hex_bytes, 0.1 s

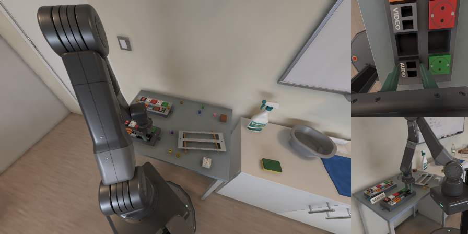R -173 681 422, 0 100 0, 31 0 95, 41. Base. Head -43 50. Camera 737, 0 76 64, 100 0 0

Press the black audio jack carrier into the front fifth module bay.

7FE7FC836800800800BAA800800800800800
